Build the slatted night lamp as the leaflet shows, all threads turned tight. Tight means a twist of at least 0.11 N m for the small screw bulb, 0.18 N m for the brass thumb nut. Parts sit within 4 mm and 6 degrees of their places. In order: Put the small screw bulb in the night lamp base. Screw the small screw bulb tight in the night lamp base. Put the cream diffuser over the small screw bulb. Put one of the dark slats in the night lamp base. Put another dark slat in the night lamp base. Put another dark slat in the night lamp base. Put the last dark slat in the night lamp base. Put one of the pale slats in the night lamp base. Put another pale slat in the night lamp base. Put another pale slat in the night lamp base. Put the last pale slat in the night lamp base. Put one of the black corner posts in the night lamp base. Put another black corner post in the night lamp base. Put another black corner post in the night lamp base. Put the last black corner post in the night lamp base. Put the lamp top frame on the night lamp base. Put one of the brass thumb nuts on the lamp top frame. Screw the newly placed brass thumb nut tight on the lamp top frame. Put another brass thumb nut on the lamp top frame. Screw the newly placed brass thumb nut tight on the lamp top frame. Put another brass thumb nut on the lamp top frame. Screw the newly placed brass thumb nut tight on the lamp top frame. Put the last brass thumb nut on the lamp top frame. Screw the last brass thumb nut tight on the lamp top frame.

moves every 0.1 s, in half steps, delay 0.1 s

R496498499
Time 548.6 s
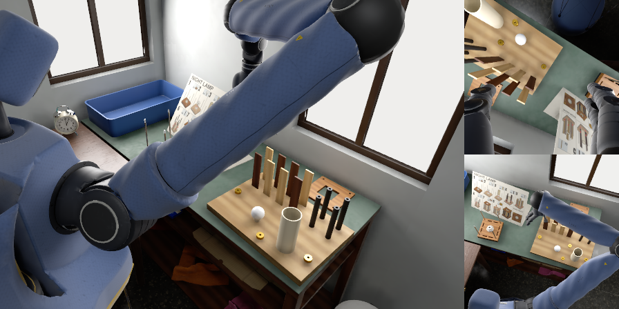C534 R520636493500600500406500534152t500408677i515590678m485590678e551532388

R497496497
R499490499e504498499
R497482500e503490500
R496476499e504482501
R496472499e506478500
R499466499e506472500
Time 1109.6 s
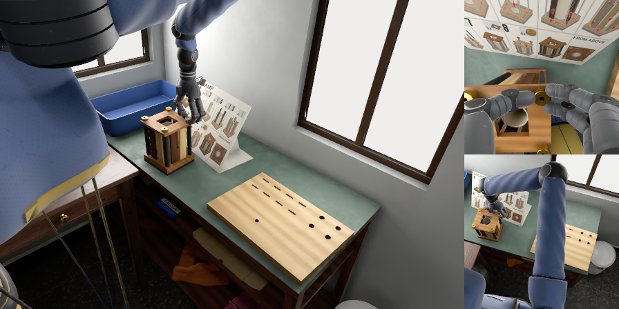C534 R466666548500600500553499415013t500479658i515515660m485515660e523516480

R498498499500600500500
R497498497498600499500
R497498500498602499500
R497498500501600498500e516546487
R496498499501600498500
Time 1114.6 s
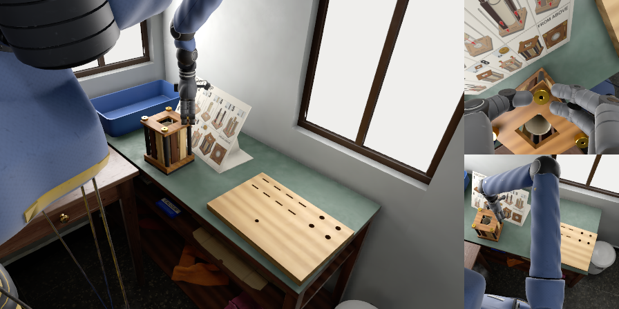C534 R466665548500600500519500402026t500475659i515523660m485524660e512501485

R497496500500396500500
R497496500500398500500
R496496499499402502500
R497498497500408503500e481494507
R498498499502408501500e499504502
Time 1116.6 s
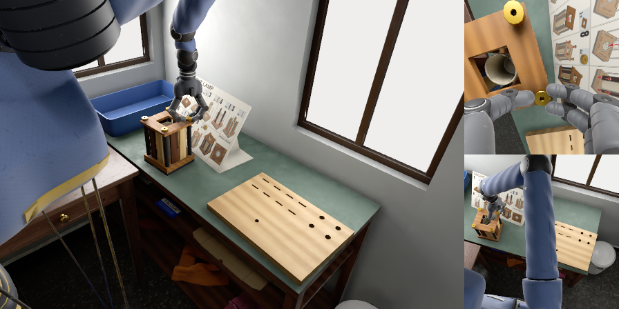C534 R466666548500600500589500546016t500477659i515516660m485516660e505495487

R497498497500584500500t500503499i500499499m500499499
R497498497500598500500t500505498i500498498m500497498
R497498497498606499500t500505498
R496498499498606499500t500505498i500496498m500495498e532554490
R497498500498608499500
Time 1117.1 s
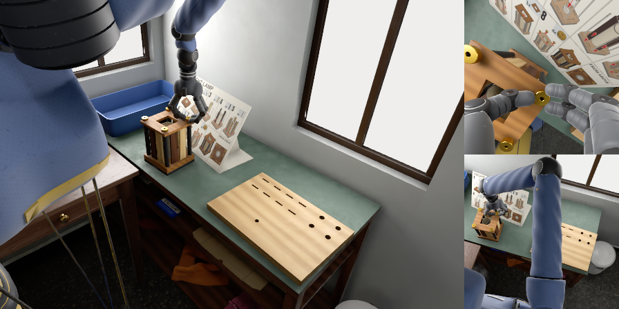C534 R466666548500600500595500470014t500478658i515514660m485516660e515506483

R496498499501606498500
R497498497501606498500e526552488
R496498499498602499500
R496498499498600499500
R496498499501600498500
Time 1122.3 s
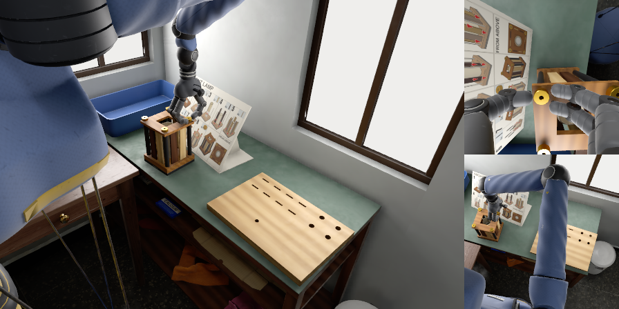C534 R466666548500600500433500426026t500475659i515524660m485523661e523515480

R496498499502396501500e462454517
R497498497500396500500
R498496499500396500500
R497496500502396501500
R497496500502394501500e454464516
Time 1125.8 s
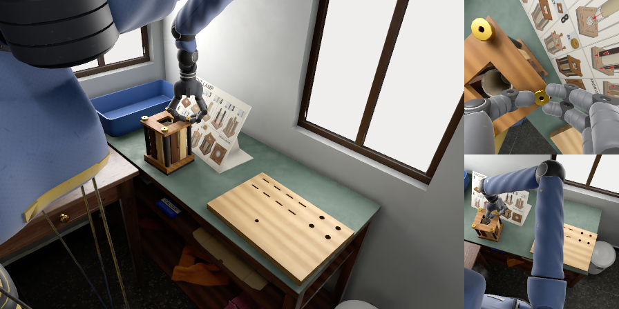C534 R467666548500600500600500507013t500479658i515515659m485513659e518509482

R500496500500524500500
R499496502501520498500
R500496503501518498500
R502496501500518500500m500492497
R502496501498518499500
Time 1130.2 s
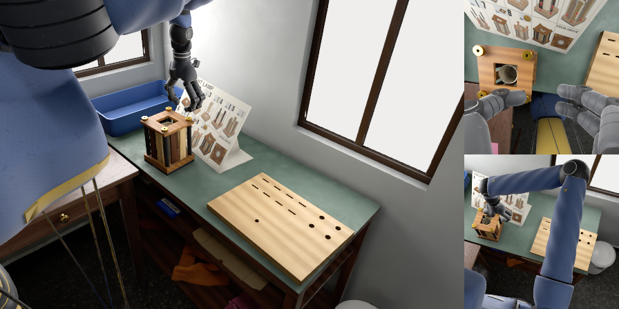C534 R464639525501600502577500436045t500465659i515533660m485533660e537499466

R489464454
R492480475
R495492490
hold
hold
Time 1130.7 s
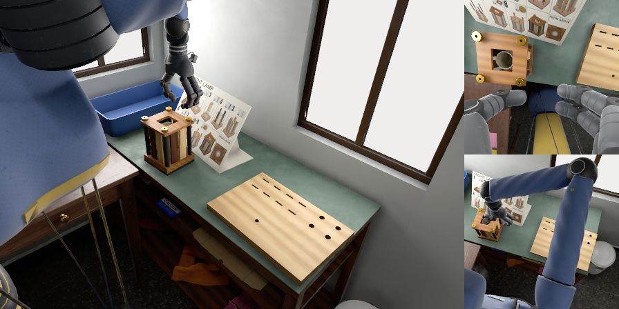C534 R463634519500600501577500436045t500465659i515533660m485533660e539496463

hold
hold
hold
hold
hold
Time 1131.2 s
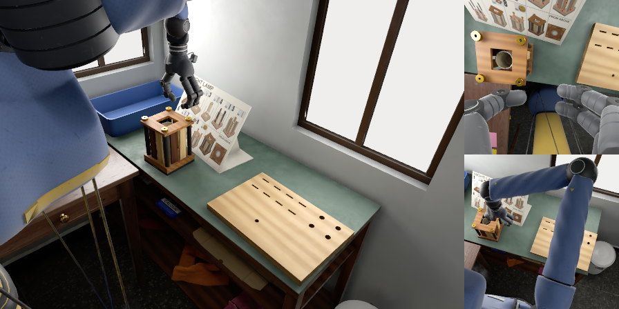C534 R463634519500600500577500436045t500465659i515533660m485533660e539496463

hold
hold
hold
hold
hold
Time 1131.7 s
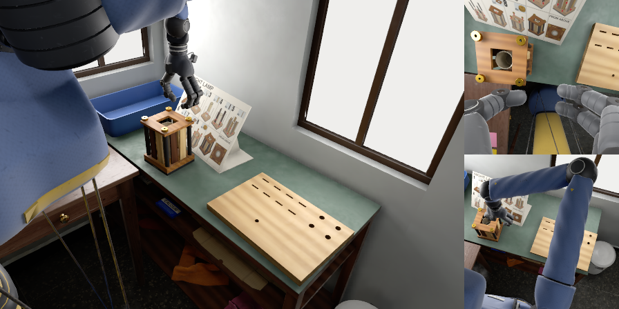C534 R463634519500600500577500436045t500465659i515533660m485533660e539496463

done
